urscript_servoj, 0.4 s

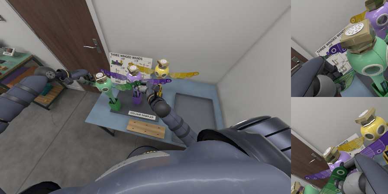R joints -7 15 -28 132 -18 -48 113, 479 -57 379, 60 77 -23, 77 -63 -11, 0, tips 14 43 123, 26 51 124, 6 53 125, -11 43 56, -22 41 51. L joints 61 50 -66 86 87 -46 -14, 621 205 327, 5 -16 -99, -74 66 -14, 0, tips 16 -43 123, 21 -54 125, 5 -51 124, -12 -48 121, -27 -51 109. Torso joints 873. Base. Head -16 57. Camera 117 -19 811, 52 -15 -84, -28 -96 0
servoj([-0.1283, 0.2636, -0.4865, 2.3108, -0.3084, -0.8303, 1.9739]) # right
rq_move(255) # right
set_thumb([0.014, 0.043, 0.123]) # right
set_index([0.026, 0.051, 0.124]) # right
set_middle([0.006, 0.053, 0.125]) # right
set_ring([-0.011, 0.043, 0.056]) # right
set_little([-0.022, 0.041, 0.051]) # right
servoj([1.0604, 0.8716, -1.1440, 1.5039, 1.5099, -0.8101, -0.2422]) # left
rq_move(255) # left
set_thumb([0.016, -0.043, 0.123]) # left
set_index([0.021, -0.054, 0.125]) # left
set_middle([0.005, -0.051, 0.124]) # left
set_ring([-0.012, -0.048, 0.121]) # left
set_little([-0.027, -0.051, 0.109]) # left
set_torso([0.873])
set_base([0.000, 0.000, 0.0000])
set_head([-0.2798, 0.9949])

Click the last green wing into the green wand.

servoj([-0.1279, 0.2656, -0.4889, 2.2980, -0.3134, -0.8058, 1.9737]) # right
set_thumb([0.021, 0.074, 0.106]) # right
set_index([0.020, 0.037, 0.117]) # right
set_middle([0.004, 0.035, 0.114]) # right
set_little([-0.021, 0.041, 0.052]) # right
set_thumb([0.017, -0.073, 0.107]) # left
set_index([0.019, -0.031, 0.114]) # left
set_middle([0.005, -0.044, 0.120]) # left
set_ring([-0.011, -0.045, 0.119]) # left
